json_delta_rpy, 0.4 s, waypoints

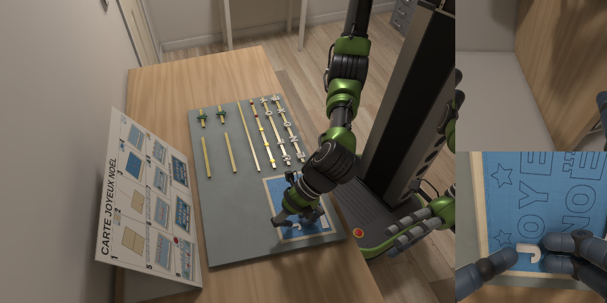R 589 183 24, 1 0 -100, -99 17 -2, 22, tips 0 -20 129, 12 19 130, -12 19 130. L 492 371 144, 94 -5 -34, -34 2 -94, 126, tips 0 75 145, 12 -74 147, -12 -74 147. Base. Camera 869 469 776, -25 -61 -76, -88 47 -9

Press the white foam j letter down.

{"right": {"position": {"x": -14.7, "y": 6.9, "z": -2.4}, "rotation": {"roll": 1.4, "pitch": 6.5, "yaw": 0.1}, "thumb": {"thumb_x": 0.0, "thumb_y": -0.2, "thumb_z": -0.1}, "index": {"index_x": 0.0, "index_y": -0.4, "index_z": -0.5}, "middle": {"middle_x": 0.0, "middle_y": 0.1, "middle_z": -0.1}}, "left": {"position": {"x": 0.1, "y": 0.2, "z": -0.1}, "thumb": {"thumb_x": 0.0, "thumb_y": -0.1, "thumb_z": 0.1}}, "base": {"forward": 0.1, "left": 0.1, "turn_left": 0.0}}
